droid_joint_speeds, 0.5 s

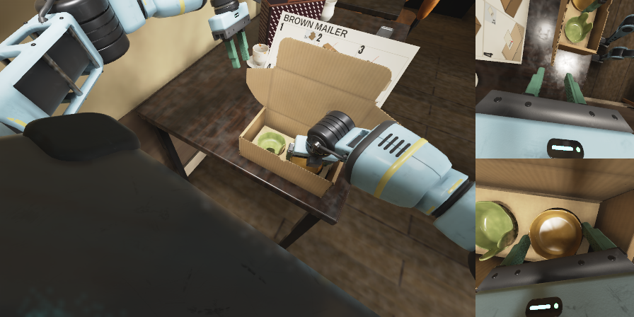R joints 104 1 -99 68 -116 66 52, 583 61 40, 29 10 -95, 38 -93 2, 102. L joints 118 42 -83 52 -74 91 -77, 642 354 232, -1 -36 -93, -100 -4 3, 40. Torso joints 375. Base. Head 35 57. Camera 183 40 564, 45 31 -84, 58 -82 0

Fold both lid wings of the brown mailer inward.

[0.05, 0.02, 0.03, 0.06, 0.03, 0.06, 0.01, 0.00, 0.00, 0.00, 0.00, 0.00, 0.00, 0.00, 0.00, 0.63, 0.000, 0.000, 0.000, 0.000, 0.00, 0.00]
